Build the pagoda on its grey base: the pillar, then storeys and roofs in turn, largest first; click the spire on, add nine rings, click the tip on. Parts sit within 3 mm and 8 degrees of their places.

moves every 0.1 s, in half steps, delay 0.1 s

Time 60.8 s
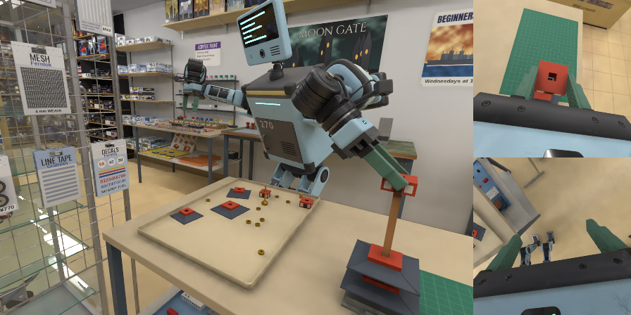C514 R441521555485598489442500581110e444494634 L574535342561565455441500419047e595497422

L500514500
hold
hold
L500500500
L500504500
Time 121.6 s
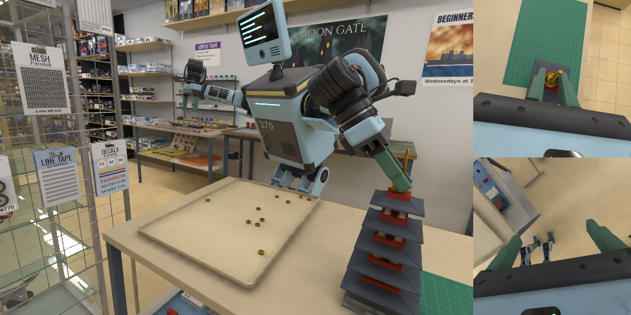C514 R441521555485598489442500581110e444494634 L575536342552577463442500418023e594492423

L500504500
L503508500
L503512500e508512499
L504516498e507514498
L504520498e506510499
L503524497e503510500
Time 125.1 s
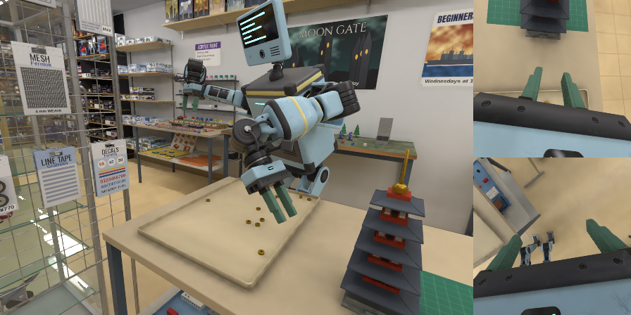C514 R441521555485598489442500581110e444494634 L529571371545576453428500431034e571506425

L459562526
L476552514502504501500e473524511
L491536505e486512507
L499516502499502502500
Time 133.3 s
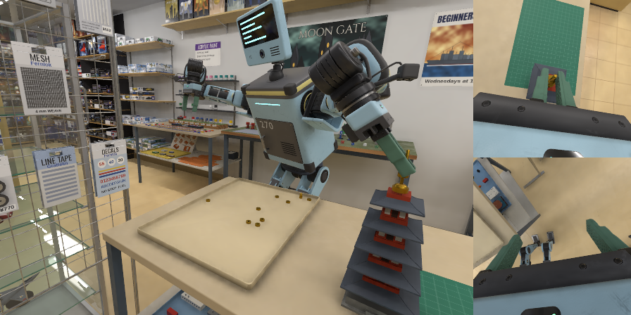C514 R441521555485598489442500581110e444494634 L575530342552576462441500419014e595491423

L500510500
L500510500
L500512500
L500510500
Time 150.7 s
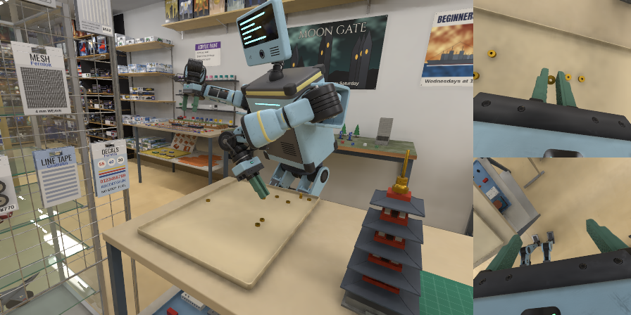C514 R441521555485598489442500581110e444495634 L530576425553577464445500417015e570502426

L543422409
L545422407e569460489
L545422407e563462495
L545422407498502499500e557470497
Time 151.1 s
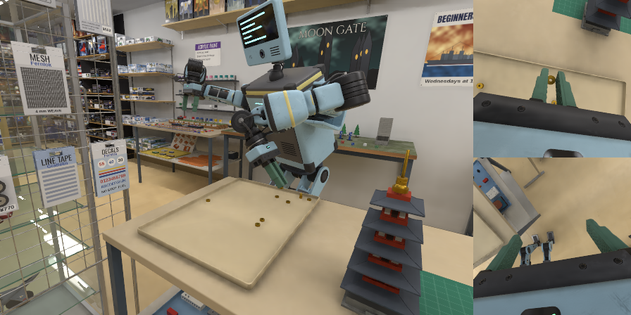C514 R441521555485598489442500581110e444494634 L540559405553577464444500417015e585494423

L545422407e552478499
L543422409e543478501
L545424410e536480503
L545422407500502500500e527480504
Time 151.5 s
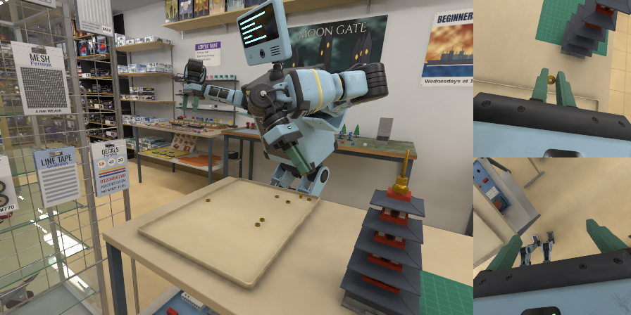C514 R441522555485598489442500581110e444495634 L550542385553577464444500417015e595489423

L545422407e517482504
L542422408e503478505
L542422408498502499500e496480507
L543424409e484478507
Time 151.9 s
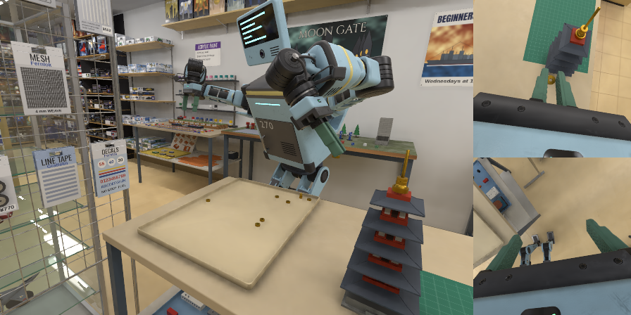C514 R441521555485598489442500581110e444494634 L559524364553577464443501418015e597485424

L544434412
L541450418497502500500
L535484438
L526510459
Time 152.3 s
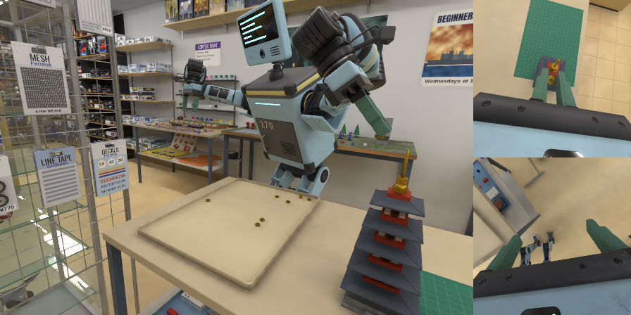C514 R441521555485598489442500581110e444494634 L569514348552577464442500418015e591483425

L514514480
hold
hold
hold
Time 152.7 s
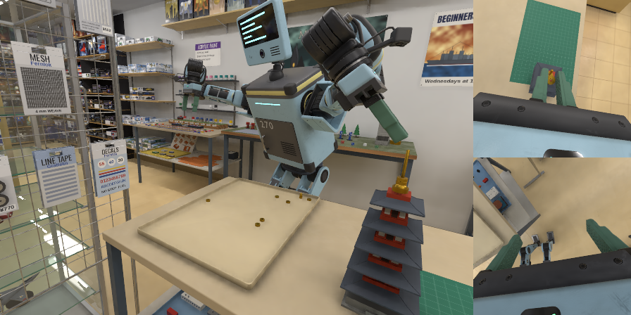C514 R441521555485598489442500581110e444494634 L571516345552577463442500419015e591484425

L500502500
hold
L504502495
L510502490
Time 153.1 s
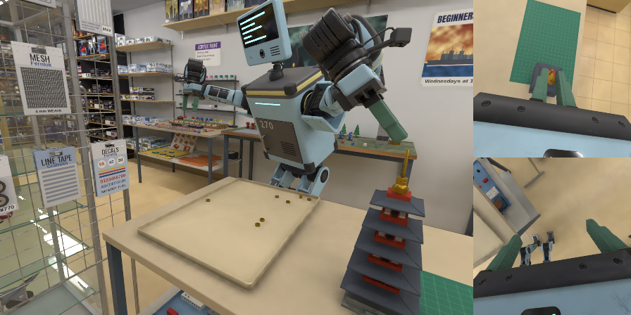C514 R441521555485598489442500581110e444494634 L571516345552577463442500419015e591484425

L517502488
L520502485
L516504487
L508506494
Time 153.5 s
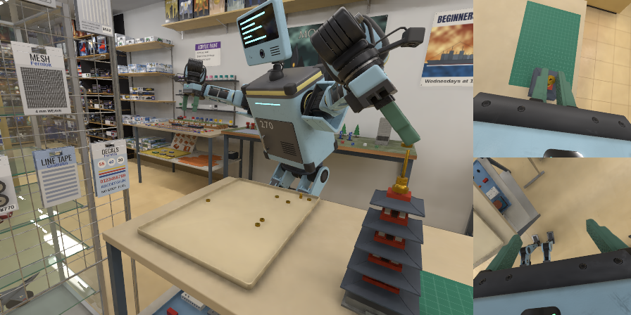C514 R441521555485598489442500581110e444494634 L575517342552577463442500418015e591485424

hold
L500502500
hold
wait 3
L499502502
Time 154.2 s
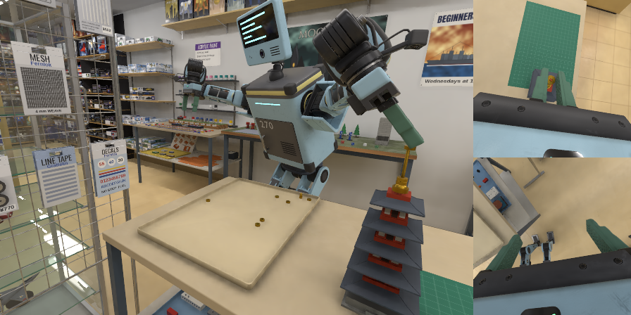C514 R441521555485598489442500581110e444494634 L575517342552577463442500419015e592486424

L499504502
L500506500
L500508500
L500510500
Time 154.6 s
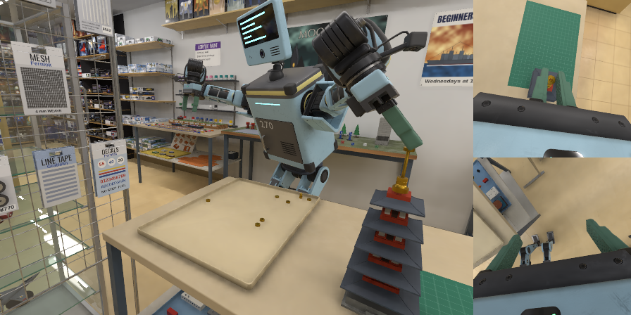C514 R441521555485598489442500581110e444494634 L575519342552577463442500419015e592486424

L500510500
L500510500
L500512500
L500512500
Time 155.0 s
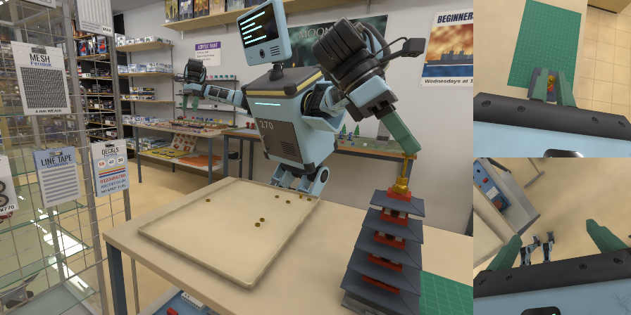C514 R441521555485598489442500581110e444494634 L575521342552577463442500419015e593487424

L500510500
L500510500
L500512500
L500512500
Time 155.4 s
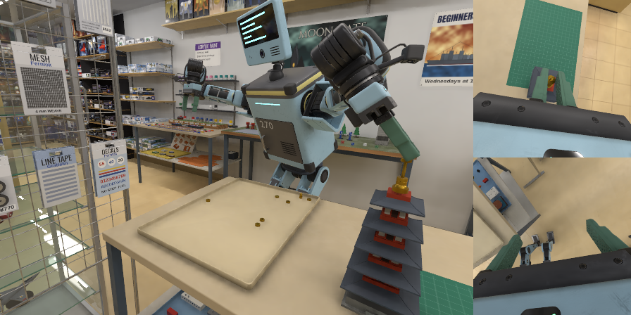C514 R441521555485598489442500581110e444494634 L575523342552577463442500419015e593488423

L500512500
L500510500
L500510500
L500510500
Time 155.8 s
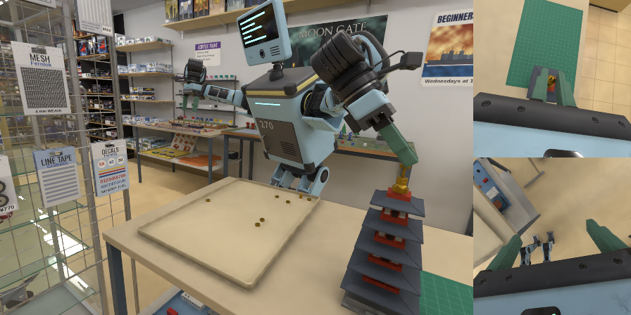C514 R441521555485598489442500581110e444494634 L575526342552577463442500419015e594489423

L500512500
L500512500
L500512500
L500510500
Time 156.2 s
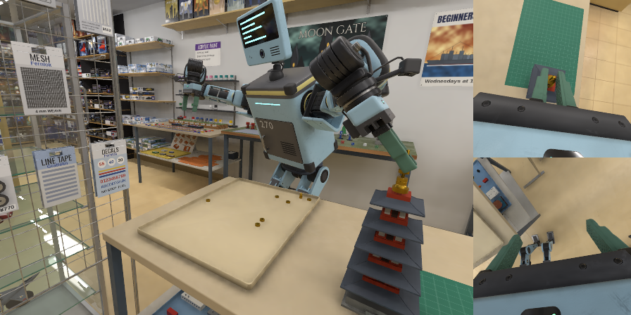C514 R441521555485598489442500581110e444494634 L575528342552577463442500419015e594490423

L500510500e500494503
L500512500e503498503
L499508502
L500500500500500500500
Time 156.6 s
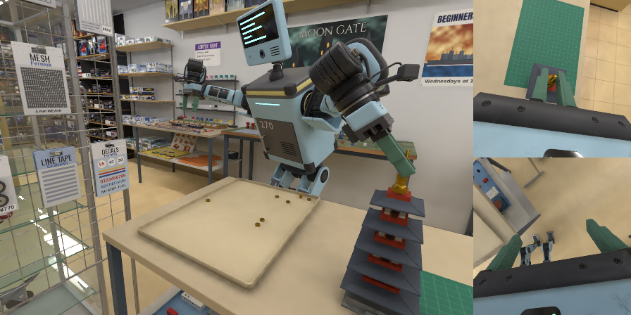C514 R441521556485598489442500581110e444494634 L574530342552576462442500419015e594490423

hold
hold
hold
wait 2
L500500500500500500512
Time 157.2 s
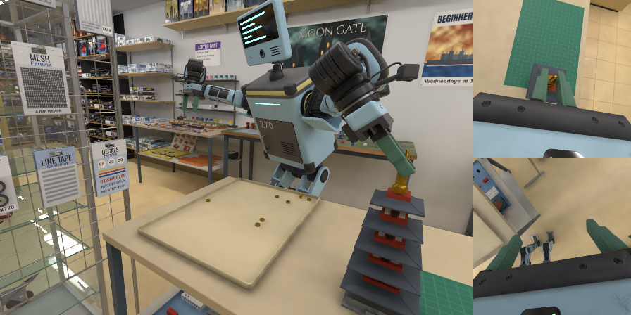C514 R441521555485598489442500581110e444494634 L574530342552576462442500419015e594490423

hold
hold
hold
hold
L492488506
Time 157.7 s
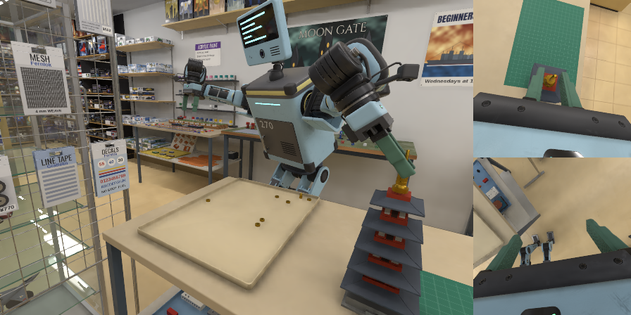C514 R441521555485598489442500581110e444494634 L574530342552576462442500419027e594490423

L480470515
L465452523
L456444531
L449448541500502500500
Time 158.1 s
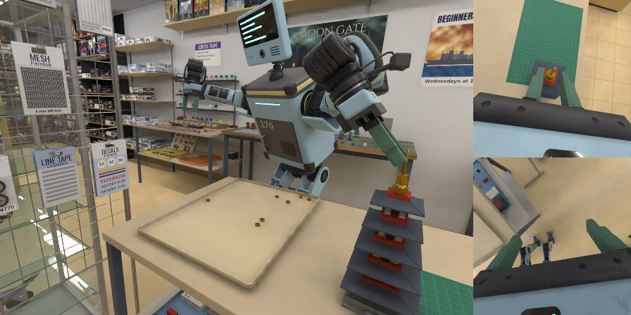C514 R441521555485598489442500581110e444494634 L569522346552576462442499419027e592486424

L444460550
L443492560501504498500e495482506
L444528565501506498500e504496501
L450554565500506500500e508508496
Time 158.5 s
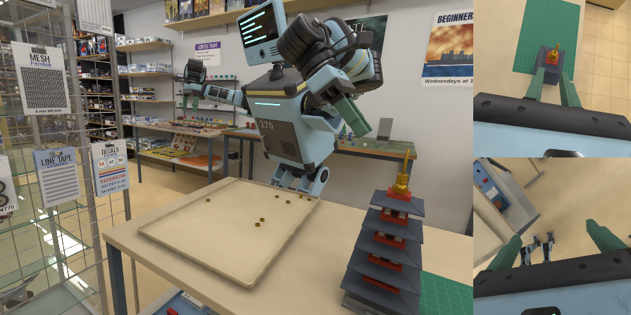C514 R441522555485598489442500581110e444494634 L557517358551576461440500420027e591483425

L457570563502506501500
L459578562502506501500
L459578562502506501500
L457578563500506500500
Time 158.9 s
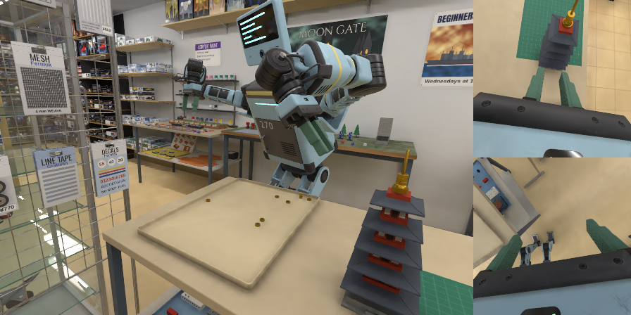C514 R441521555485598489442500581110e444494634 L547532372549576458436499423027e592487424

L457576563501506498500
L457576563503506500500e470518499
L458576561502506501500
L459576562500508500500
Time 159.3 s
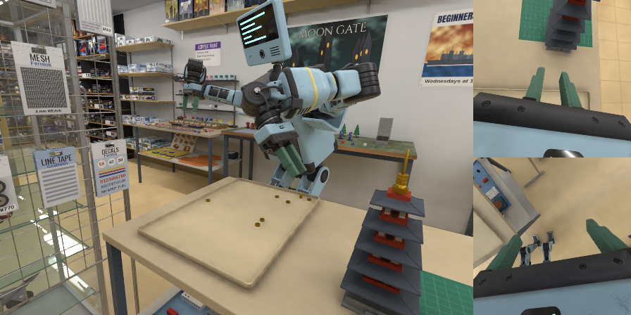C514 R441521555485598489442500581110e444494634 L538549385547576456432500427027e586492423

L459576562500508500500
L458576561502506501500
L458576561502506501500e450526508
L460576558500506500500
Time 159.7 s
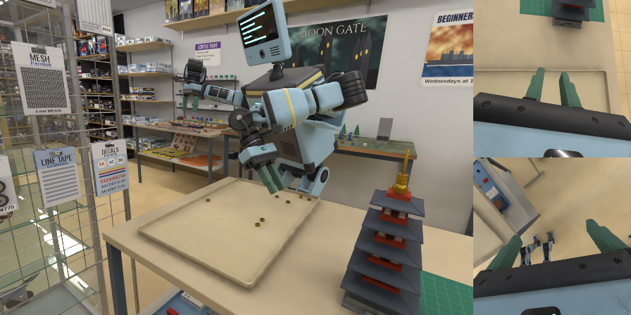C514 R441521555485598489442500581110e444494634 L529566399545577454428500430027e576498424

L464576551500506500500
L477570535500506500500
L488556518
L496536507502502501500
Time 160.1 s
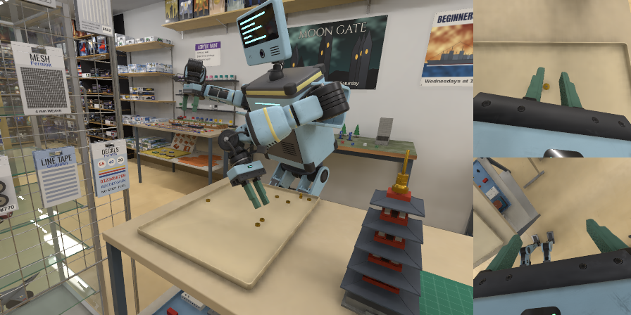C514 R441522555485598489442500581110e444494634 L522581409543576452425500434027e567506426

L497514503
hold
hold
L500518500
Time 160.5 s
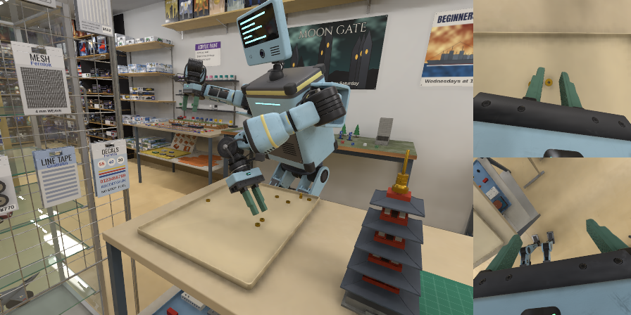C514 R441521555485598489442500581110e444494634 L522585409542577452425500434027e567507426

L498538499
L498544499e485520506
L500538497
L500522500
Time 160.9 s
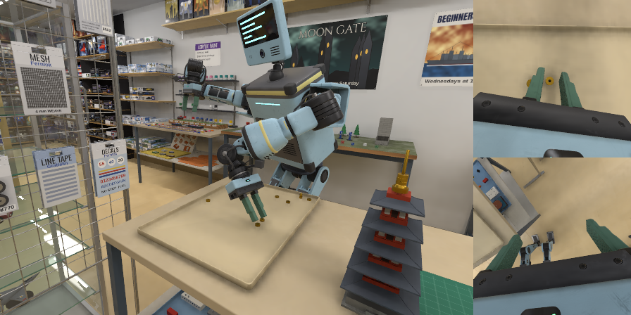C514 R441521555485598489442500581110e444494634 L522592409543577452425500434027e565511427

hold
L500500500
hold
L500500500500500500473
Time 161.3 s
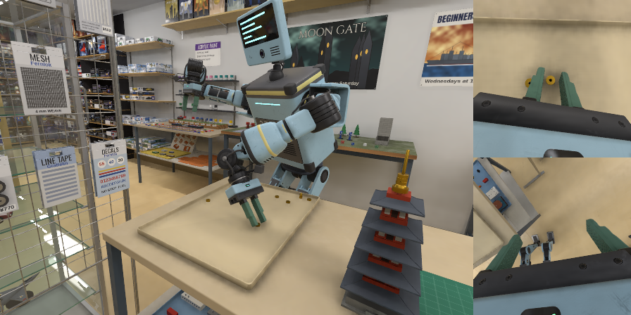C514 R441521555485598489442500581110e444494634 L522594409542577452425500434027e565512427

hold
hold
hold
L500496500
L501478498
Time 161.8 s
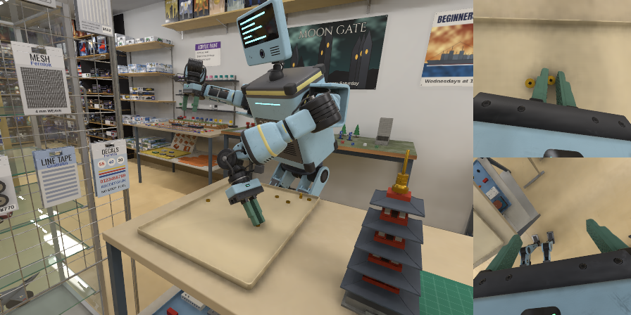C514 R441521555485598489442500581110e444494634 L522594409542577452425500434014e565511427

L505454494
L515432479500498500500
L529422462500494500500
L540420448500494500500e553452486
